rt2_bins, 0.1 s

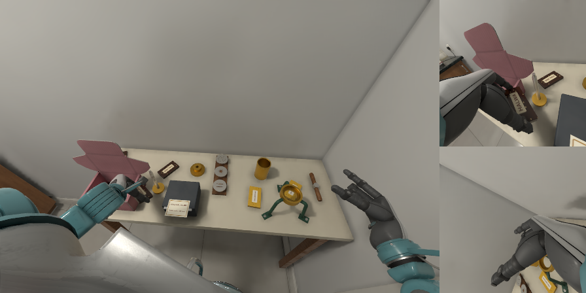R 433 -130 1118, 44 89 13, 86 -37 -37, 72, tips 15 -12 123, 16 105 124, 6 44 74. L 261 425 919, 32 -11 -94, -30 -95 1, 61, tips 16 5 125, 15 -97 126, 6 -45 63. Base. Camera 109 35 1470, 62 30 -73, 43 -90 0

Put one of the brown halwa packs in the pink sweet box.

0 128 128 128 128 128 128 65 128 128 128 128 128 128 128 128 128 126 139 130 128 131 134 133 128 128 128 128 128 128 128 128 128 128 128 128
